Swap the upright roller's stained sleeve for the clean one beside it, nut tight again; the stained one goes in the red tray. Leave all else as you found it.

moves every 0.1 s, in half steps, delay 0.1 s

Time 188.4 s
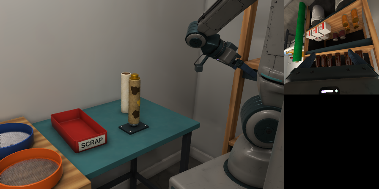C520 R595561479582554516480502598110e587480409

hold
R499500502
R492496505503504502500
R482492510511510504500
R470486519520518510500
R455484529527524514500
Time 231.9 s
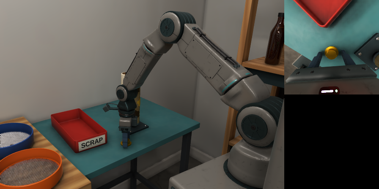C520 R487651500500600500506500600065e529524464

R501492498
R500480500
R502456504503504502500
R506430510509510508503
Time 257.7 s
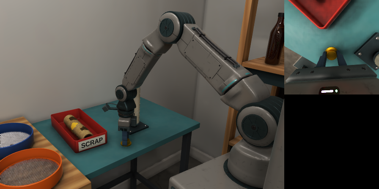C520 R487651500500600500509500600032e529524464

R501442505500488500500
R501420510500472500500
R499402521500444500500
R501394529500420500500
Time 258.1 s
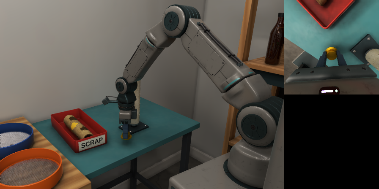C520 R487641501500600501499499600032e533518462

R503390534500406500500
R502388536500404500500
R500390535500404500500
R500390535500402500500
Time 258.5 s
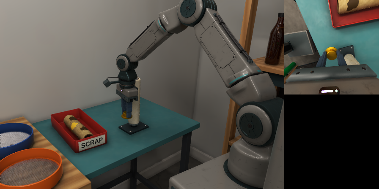C520 R487619508500600501442499581032e545510463

R502390536500402500500
R502390536500404500500
R504396540500404500500
R508402545500402500500
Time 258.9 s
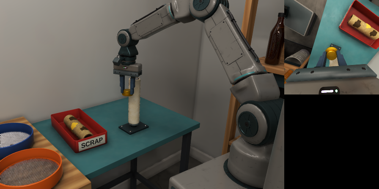C520 R487596515500600500403500526032e553507465

R520418561500402500500
R528440575500408500500
R528472577500430500500
R522496564500456500500
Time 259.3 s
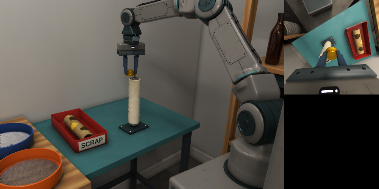C520 R491579527500600500408500460032e558510470

R512510542500480500500
R505510524
R501506510
R501502503
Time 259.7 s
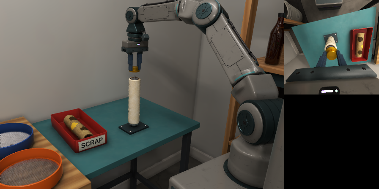C520 R494579537500600500418500443032e557517476

hold
hold
R500506500
R502512501
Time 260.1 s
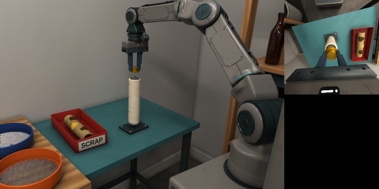C520 R494579537500600500418500443032e557517475

R503520502
R503526502
R503528499
R501524498
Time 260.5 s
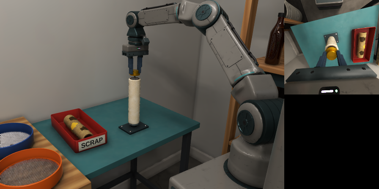C520 R495585537500600500418500443032e558518476

R500516500
R500510500
hold
hold
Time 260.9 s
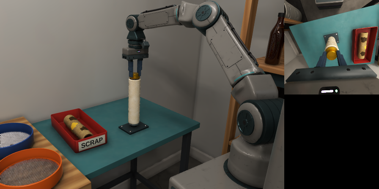C520 R495587537500600500418500443032e558518477

R500504500500516500500
R498504499500536500500
R498504499500570500500
R500504500500596500500
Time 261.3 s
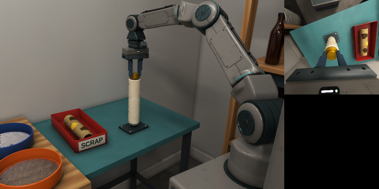C520 R495587537500600500410500457032e557518476

R500504500500612500500
R500504500500614500500
R501504498500616500500
R503504499500616500500
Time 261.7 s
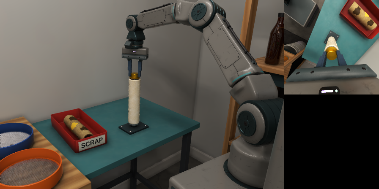C520 R494587537500600500409500541032e553515473

R503504499498616499500
R503504499498616499500
R504504498498616499500
R504504498498616499500
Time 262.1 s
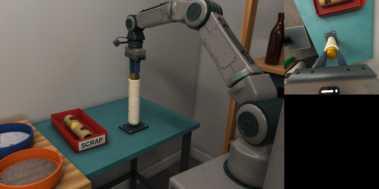C520 R494587537500600501458499591032e550514470

R504504498497614501500
R505504496497614501500
R505504496497616501500
R505504496497616498500
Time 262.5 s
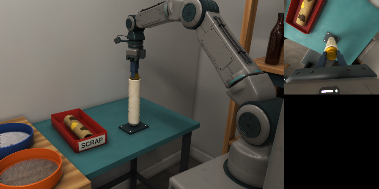C520 R494587538500600501536499593032e547513468

R505504496496616500500
R505504496496616500500
R504504493497616501500
R504504493497616501500
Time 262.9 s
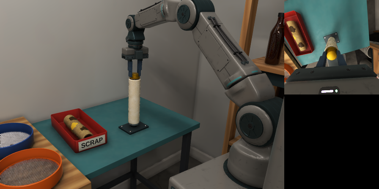C520 R494587538500600501592499539032e543513465

R503504495497616501500
R503504495497614501500
R503504495496614502500
R501502494496616502500
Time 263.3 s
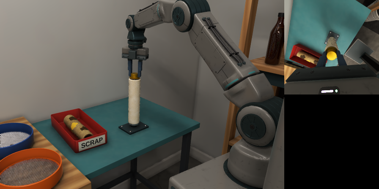C520 R495587538501600501592500460032e539514462

R501502494497616501500
R500502496497614501500
R500502496497614501500
R499502497497616501500
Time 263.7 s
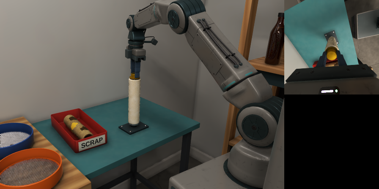C520 R495587538500600500535500406032e535514460

R499502497498616499500
R499502497497614501500
R499502497497614501500
R500500500497610501500
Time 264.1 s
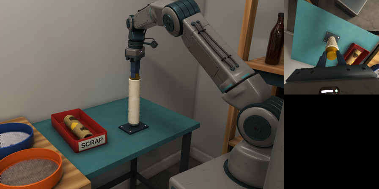C520 R495587537500600501456500410032e531515458

R500494500497586501500
R500488500499556502500
R500486500500528500500
hold
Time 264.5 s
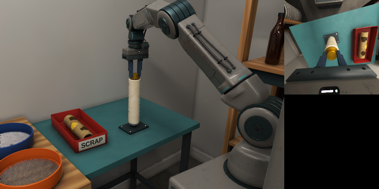C520 R495587537500600500416500446032e528517456

hold
hold
R500486500501500503524
hold
R500488500500500500500
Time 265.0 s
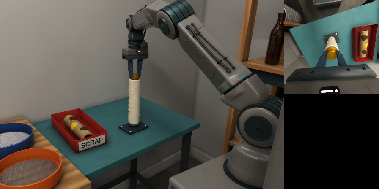C520 R494586537500600500415500447040e528517456

hold
R498506499498490499500
R499506497500474500500
R499506497500448500500
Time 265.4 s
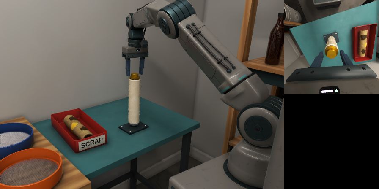C520 R494585537500600500417500444056e528517456

R500504500500420500500
R500502500500400500500
R500500500502392501500
R501500498502390501500
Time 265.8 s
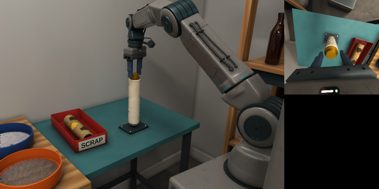C520 R494586537500600500462500408056e531515458

R501498498500392500500
R500500500500392500500
R500500500500392500500
R500500500500390500500
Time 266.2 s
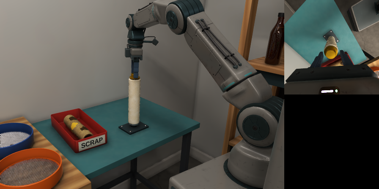C520 R494586537500600500537500407056e535514460

R500498500500390500500
R500500500500392500500
R501500498500392500500
R500500500500392500500
